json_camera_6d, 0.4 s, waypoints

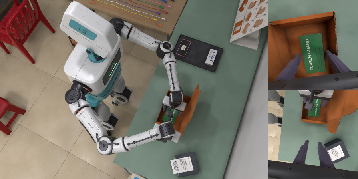R 163 248 1335, 8 28 96, 92 35 -18, 32. L 237 137 1589, 4 38 92, -92 -34 18, 86. Base. Camera 2422, -4 -38 -93
{"right": {"position": [0.163, 0.248, 1.335], "rotation": [0.388, -0.892, 0.232, 0.918, 0.351, -0.184], "gripper": 0.032}, "left": {"position": [0.237, 0.137, 1.589], "rotation": [-0.384, 0.861, -0.333, -0.922, -0.341, 0.183], "gripper": 0.086}, "base": [0.000, 0.000, 0.000]}

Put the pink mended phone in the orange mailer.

{"right": {"position": [0.163, 0.247, 1.334], "rotation": [0.388, -0.892, 0.232, 0.918, 0.351, -0.184], "gripper": 0.032}, "left": {"position": [0.246, 0.076, 1.538], "rotation": [-0.385, 0.860, -0.335, -0.922, -0.340, 0.185], "gripper": 0.086}, "base": [0.000, 0.000, 0.000]}
